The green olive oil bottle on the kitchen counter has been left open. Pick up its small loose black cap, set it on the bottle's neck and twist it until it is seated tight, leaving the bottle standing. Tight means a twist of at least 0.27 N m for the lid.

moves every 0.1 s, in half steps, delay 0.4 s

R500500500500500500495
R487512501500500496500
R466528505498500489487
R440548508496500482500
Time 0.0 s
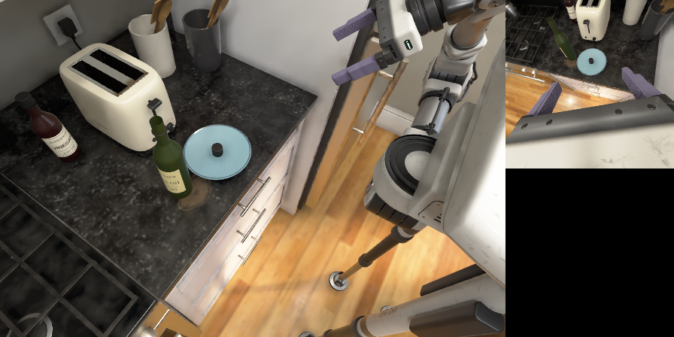C557 R540585362427567513515497599110e621618393

R422564510496500475478e457476518
R411574510496502471500e452470521
R409574511496502471492e443468522
R409574511496502471500e432470524
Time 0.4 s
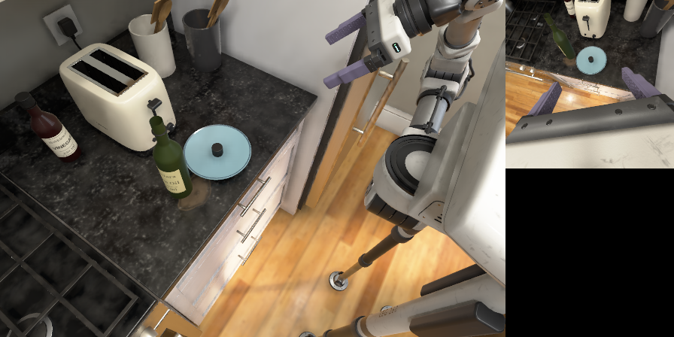C557 R536588363431571512514497599108e619618394

R410574512496500471492e426472522
R410576512494500470500e420474520
R415580511494502470494e417480516
R419584511495502473500e414488513
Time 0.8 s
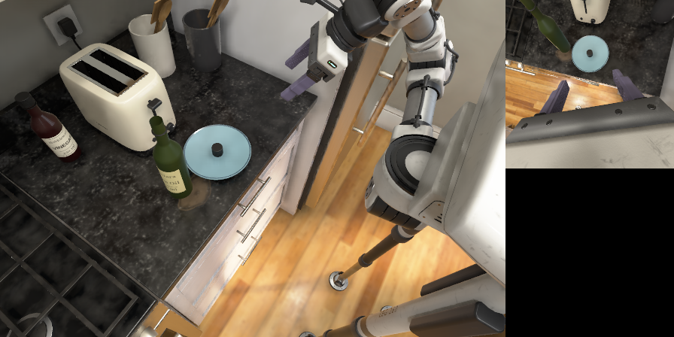C557 R519603365446584510515497599080e609612398

R424588510495502473500e415496511
R429592508495502473500e414502509
R435598508496502471500e417506506
R444598507495500473500e422514503
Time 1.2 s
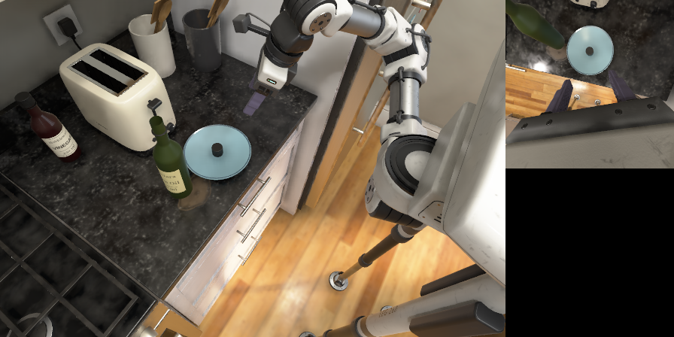C557 R501619367465594507515499599066e593607402

R453594506494500475500e429522502
R464582504495500479500e442524500
R475568504497500484500
R487542501500500489500
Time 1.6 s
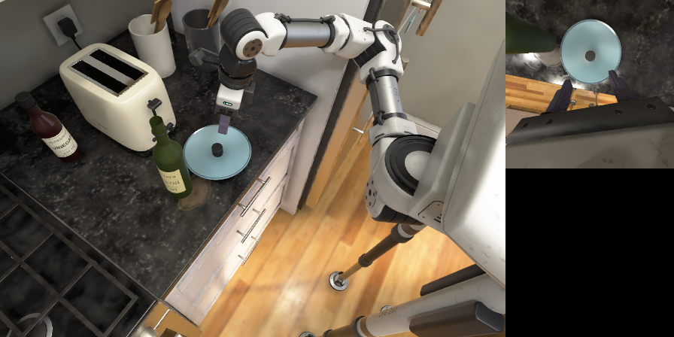C557 R487637369485599503515499599066e576607404

R496518500
hold
hold
R502532505
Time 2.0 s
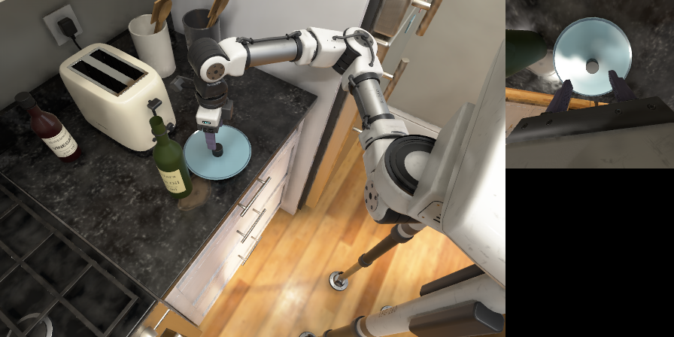C557 R481653370499600500515500599066e564612404

R503566510e512534507
R503586510e512542507
R502578505e507540505
R502550501e506524502
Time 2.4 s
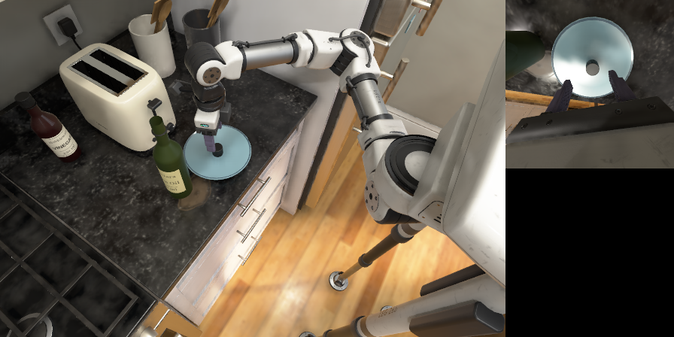C557 R480654370500600500515500599066e562612404

R500520500e504508501
hold
R500498500500500500460
R500502500500500500460
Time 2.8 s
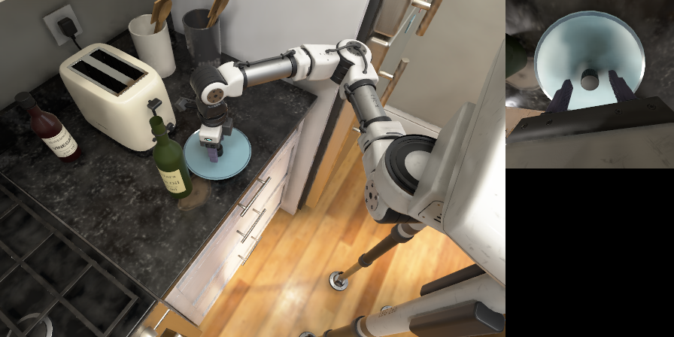C557 R481670371500600500515500599066e564620405

R500500500500500500460
hold
R500500500500500500460
R500500500500500500460
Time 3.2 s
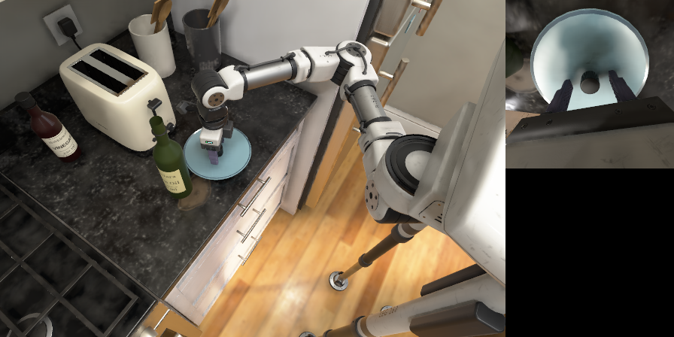C557 R481671371500600500515500599066e564621405

R500500500500500500465
hold
hold
hold
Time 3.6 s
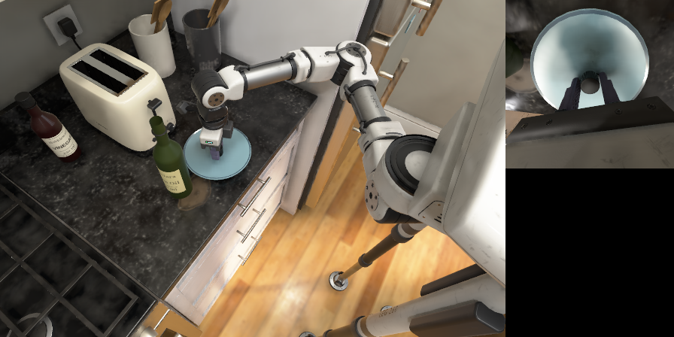C557 R481671371500600500515500599030e564621405

R500472500500498500500
R498442499500496500500
R495410496500494500500e489454494
R495394492498492499500e484442490
R490384488498490499500e481434487
R488384485500490500500e484414479
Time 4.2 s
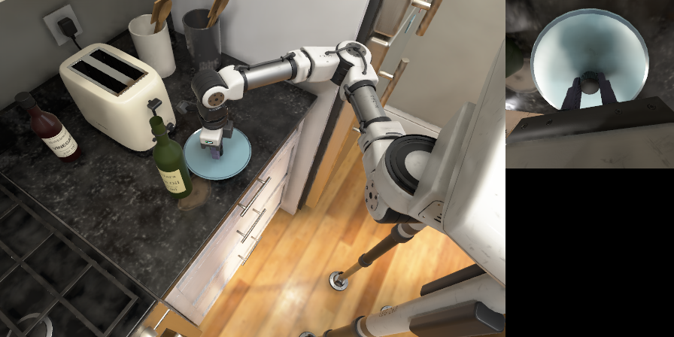C557 R481669371500600500515500599030e564620405

R487386484500490500500e482412474
R485384482500490500500e478424473
R482386479500490500500e468440471
R481388476500490500500e464444470
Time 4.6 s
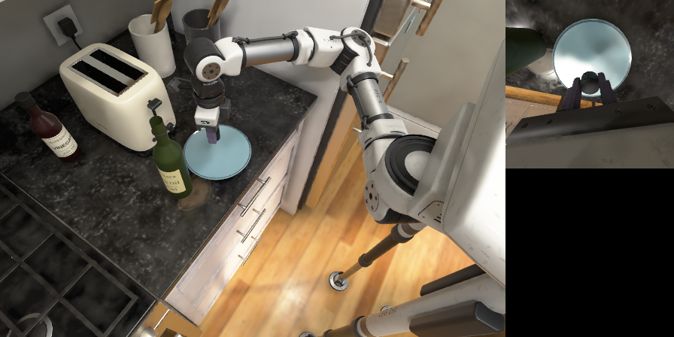C557 R480649370500600500509500600030e561610403

R478390473500492500500e454456468
R476392468500492500500
R468398460500490500500
R461408449500490500500e438446447
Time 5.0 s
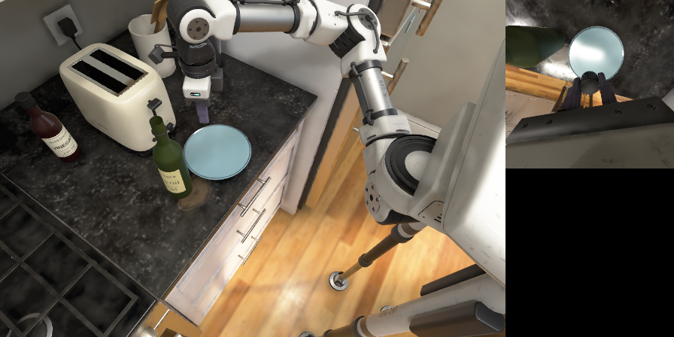C557 R477626366500600500502500600030e557594398

R448436434500490500500e434452442
R438472424502492501500e431470445
R445512431502492501500e439496463
R460536451500494500500e459510483
